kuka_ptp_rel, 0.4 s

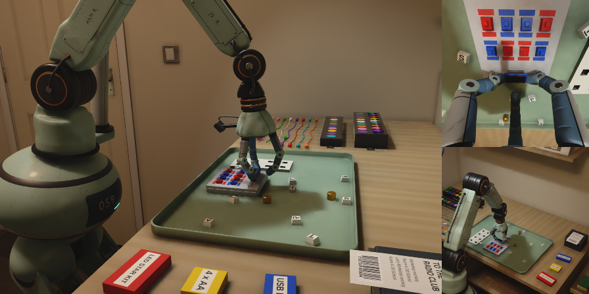R joints -9 23 112 -4 31 -48, 448 72 49, 9 0 -100, 48 88 4, 36, tips 0 -28 147, 24 16 147, -19 11 144. Torso joints 258. Base. Camera 644 -768 352, -32 91 -27, 95 32 -4

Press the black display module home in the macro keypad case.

PTP_REL {A1 -0.01, A2 0.27, A3 0.02, A4 -0.12, A5 -0.30, A6 0.63}
GRIP(23.5)
SET_thumb({thumb_x 0.0, thumb_y -0.1, thumb_z 0.5})
SET_middle({middle_x -1.2, middle_y 0.3, middle_z 0.4})
